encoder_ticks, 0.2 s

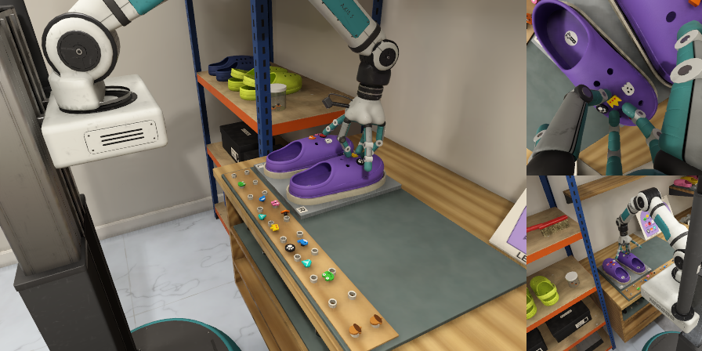R joints 8 53 81 1 53 -2, 646 -75 116, -13 4 -99, 98 -11 -13, 26, tips 0 -21 147, 111 -36 131, 13 17 147, -12 16 147, -110 -36 131. Torso joints 824. Base. Camera 84 -767 541, 34 80 -49, 91 -41 -5
2137,2652,2972,2063,2655,2024,26,0,-21,147,111,-36,131,13,17,147,-12,16,147,-110,-36,131,824,0,0,2048

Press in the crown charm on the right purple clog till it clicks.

2137,2652,2972,2063,2655,2024,25,0,-21,147,111,-37,130,13,17,147,-12,16,147,-112,-36,130,823,0,0,2048
